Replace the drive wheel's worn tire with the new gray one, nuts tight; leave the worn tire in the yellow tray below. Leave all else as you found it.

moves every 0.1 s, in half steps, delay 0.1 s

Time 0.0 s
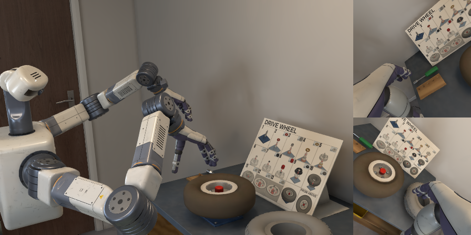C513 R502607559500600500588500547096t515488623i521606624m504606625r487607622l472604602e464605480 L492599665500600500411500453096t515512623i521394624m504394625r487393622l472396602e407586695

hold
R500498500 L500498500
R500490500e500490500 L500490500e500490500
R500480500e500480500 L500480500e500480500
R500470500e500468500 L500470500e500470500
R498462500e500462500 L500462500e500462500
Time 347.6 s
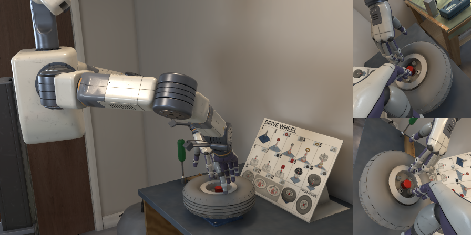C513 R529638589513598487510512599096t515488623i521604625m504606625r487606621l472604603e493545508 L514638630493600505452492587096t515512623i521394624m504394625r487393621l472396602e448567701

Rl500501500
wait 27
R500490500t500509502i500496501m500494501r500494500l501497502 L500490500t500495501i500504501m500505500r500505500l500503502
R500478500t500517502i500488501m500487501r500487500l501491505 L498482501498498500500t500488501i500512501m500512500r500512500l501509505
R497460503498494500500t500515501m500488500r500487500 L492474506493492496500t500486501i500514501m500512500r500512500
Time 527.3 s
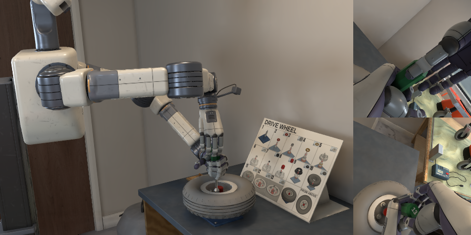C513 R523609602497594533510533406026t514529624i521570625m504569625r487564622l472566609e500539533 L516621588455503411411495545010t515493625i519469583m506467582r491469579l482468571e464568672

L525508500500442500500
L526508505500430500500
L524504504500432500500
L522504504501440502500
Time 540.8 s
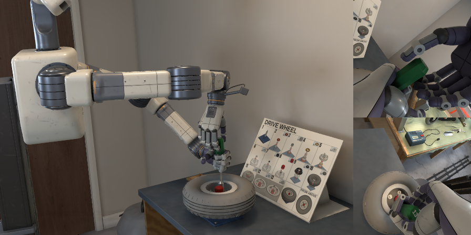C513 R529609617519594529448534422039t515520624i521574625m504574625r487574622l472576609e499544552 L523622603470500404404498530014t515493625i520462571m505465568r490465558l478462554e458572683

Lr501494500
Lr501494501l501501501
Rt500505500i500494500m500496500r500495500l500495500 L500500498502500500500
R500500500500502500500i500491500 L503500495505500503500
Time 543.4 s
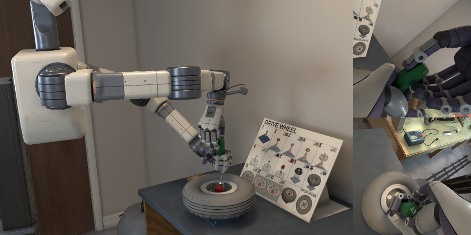C513 R528609616519594528447533422024t515530624i521571626m504567625r487563622l472564609e499544552 L524622602470503405405494530010t515493625i519468583m506467582r491470579l482467571e458571684

R502498500500508498500t502522492 L505506505
R501498502502522499500 L511508505500484500500e481524518
R500500502502542500500 L516504502500462500500
R497500503500570500500 L518500501498446500500
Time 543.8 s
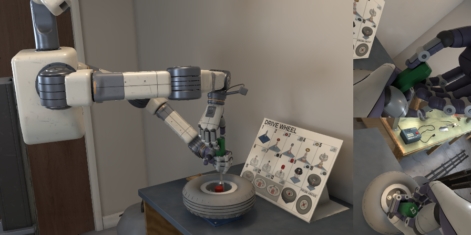C513 R529609616523594525435534432024t515529624i521571625m503567625r487563622l472564609e499544552 L526623602481503402402494519010t515493625i519468583m506467582r491470579l482468571e455575687

R494498507500598498500t502518494i500485496e500512492 L518498501500442500500
R496498507500602498500t502514496i500487497m501494498e500506485 L518500503500448500500
R500500502500594498500e502502484 L516500502500456500500
R501500502500582500500t502516495i499486497 L515500500500460500500
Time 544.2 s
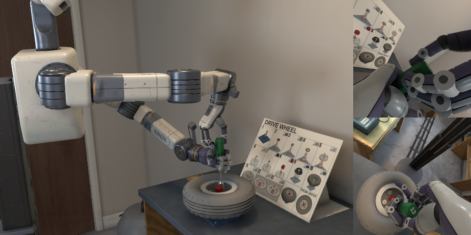C513 R528609617533594505407534484025t515529624i522570625m504566625r487563622l472564609e499546551 L531623602517503401402495483010t515493625i519468583m506467582r491470579l482468571e440591692

R501500502502578499500t501516495i499487497 L515498500500462500500
R501500502502572499500t501514496i499488497 L512496501500466500500
R500498502500570498500 L513496505500468498500
R501498502500574500500e503496480 L512502511500470500500
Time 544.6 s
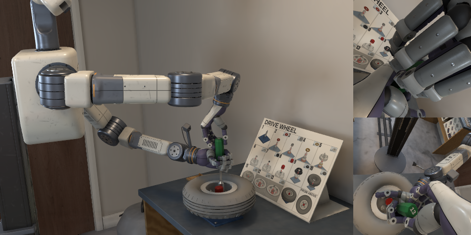C513 R528609617532594488412534533025t515528624i521570625m504566625r487563622l472564609e500548547 L534622602539503408408495461010t515493625i519468583m506467582r491470579l482468571e421615674

R503500503500592500500 L508506510500478500500
R505500503499608498500t501516495
R507500504499618498500t502518495i499487497e500488459
R507498504500620500500t502521493i499485496m501494498e501478463
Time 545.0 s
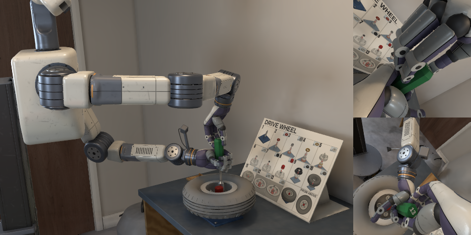C513 R528609617516594470455534582025t515528624i521570625m504566625r487563622l472564609e500547541 L536623604547504412412495453010t515493625i519468583m506467582r491470579l482468571e414620662

R506498501500620500500t502523492i499484495m501493497
R504500499498620500500i499484496
R505498497498620500500
R505498497500620500500e499468487 L500500500
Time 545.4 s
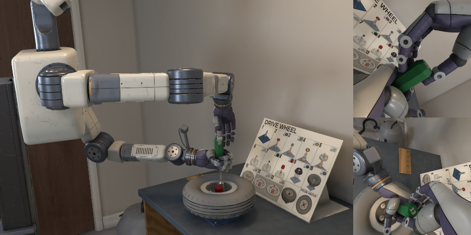C513 R529609617489594468530534589025t515529624i521570625m504566625r487563622l472564609e500542535 L536623604547503412412495452010t515493625i519468583m506467582r491470579l482468571e414621662

R505498497500620500500
R503500497498622500500
R501500494498622500500e500482515
R501498494500620500500t503521493m500493498
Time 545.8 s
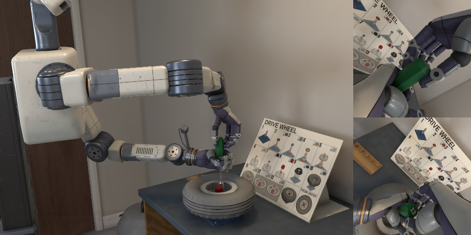C513 R529609617469594487587534537024t515529624i521570625m504567625r487563622l472564609e500537535 L536623604547503412412494453010t515493625i519468583m506467582r491470579l482468571e415620663

R501498494500620502500t502520494i499485496e501488529
R499500496500620502500i499484496
R497500495500620502500i499485496e500492539
R495500497500620502500t503519494
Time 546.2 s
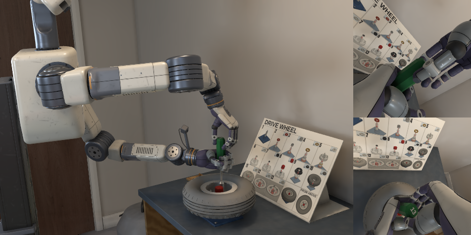C513 R529609617469594514586534462024t515529624i521570625m504566625r487563622l472564609e500536541 L536623604547503412412495453010t515493625i519468583m506467582r491470579l482468571e415620663

R495498497500622502500t503518495i500486497m501494498
R495498497500622500500t503517495i500487497
R494498499500620500500t502517495e498514532
R494500499500606500500t502516495m500495498
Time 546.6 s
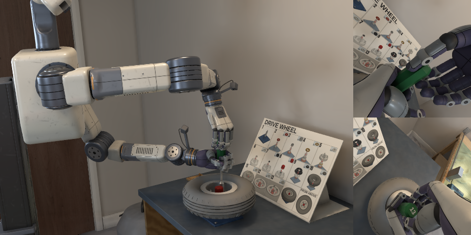C513 R529609616490594532529534410025t515528624i522570626m504566625r487563622l472564609e500538548 L536623604547503412412495453010t515493625i519468583m506467582r491470579l482468571e415620663

R496500501501566502500
Rt501514496i499488497
R500500500500504500500t501513496i499489497m500496498
hold
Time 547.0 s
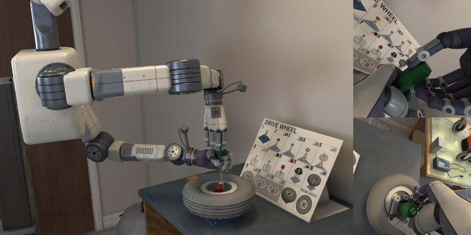C513 R529609616499594534501534406025t515528624i521570625m504566625r487563622l472564609e500540550 L536623604547503412412495452010t515493625i519468583m506467582r491470579l482468571e415620663

R500498500t502515496i499488497
Rt502518495i499487497m501495499
Rt502520493i499486496m501495498
Rt502520494
R500498500502500500500t502518494
R500498502t502515496i499488497m500495499
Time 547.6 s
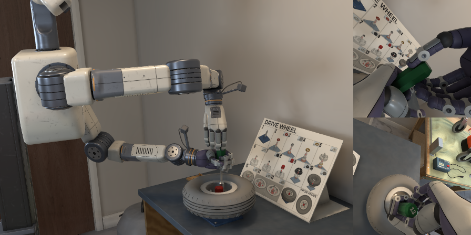C513 R529609616499594534502534406024t515529624i521570625m504566625r487563622l472564609e500539550 L536623604547503412412495452010t515493625i519468583m506467582r491470579l482468571e415620662

hold
R500498502
hold
Rt501513496i500489497m500497498
